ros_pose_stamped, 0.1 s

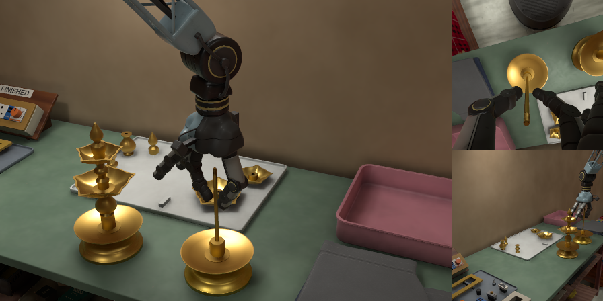R 617 4 191, 0 0 -100, -16 99 0, 19, tips 0 -22 176, 30 124 157, 0 20 178, -30 122 159. Base. Camera 47 -746 780, 55 69 -46, 78 -63 -2
pose: {position: {x: 0.6172, y: 0.0044, z: 0.1913}, orientation: {x: 0.080, y: -0.997, z: 0.000, w: 0.001}}
gripper: {position: 0.0191}
thumb: {thumb_x: 0.0000, thumb_y: -0.0223, thumb_z: 0.1759}
index: {index_x: 0.0303, index_y: 0.1243, index_z: 0.1570}
middle: {middle_x: 0.0000, middle_y: 0.0202, middle_z: 0.1779}
ring: {ring_x: -0.0303, ring_y: 0.1220, ring_z: 0.1594}
base: {forward: 0.0000, left: 0.0000, turn_left: 0.000}

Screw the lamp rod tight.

pose: {position: {x: 0.6172, y: 0.0041, z: 0.1916}, orientation: {x: 0.075, y: -0.997, z: 0.000, w: 0.001}}
gripper: {position: 0.0176}
thumb: {thumb_x: 0.0000, thumb_y: -0.0202, thumb_z: 0.1759}
index: {index_x: 0.0303, index_y: 0.1244, index_z: 0.1569}
middle: {middle_x: 0.0000, middle_y: 0.0188, middle_z: 0.1779}
ring: {ring_x: -0.0303, ring_y: 0.1256, ring_z: 0.1559}
